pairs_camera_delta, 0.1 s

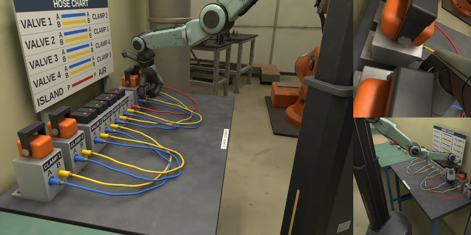R -144 -77 1263, -24 97 3, 55 11 83, 0, tips 16 42 128, 25 69 131, 8 54 76, -14 52 67. Base. Camera 462, 0 -92 -39

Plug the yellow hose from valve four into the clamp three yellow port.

position x=+2 y=+1 z=+0 rotation rx=+0.0 ry=+0.2 rz=+0.0 thumb thumb_x=+1 thumb_y=+0 thumb_z=+0 index index_x=+0 index_y=+0 index_z=+0 middle middle_x=+0 middle_y=+0 middle_z=+0 ring ring_x=+0 ring_y=+0 ring_z=+0 | base forward=+0 left=+0 turn_left=+0.0
